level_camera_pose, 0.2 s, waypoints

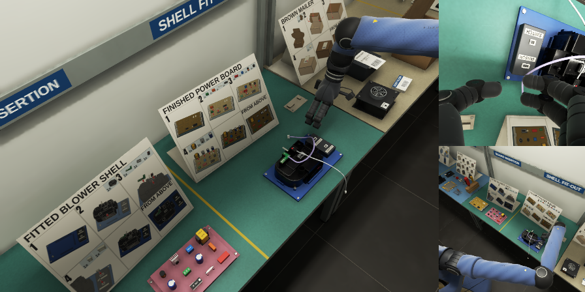R 292 920 841, -20 96 -19, -56 -27 -78, 28, tips 0 -26 159, 15 25 160, -15 24 160. Base. Camera 1804, -6 78 63, 100 7 0
R573730460480596481444473422028t500500500i500500500m500500500 B500500500

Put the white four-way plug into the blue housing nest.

R572729461484596479455474415028t500500501i500501500
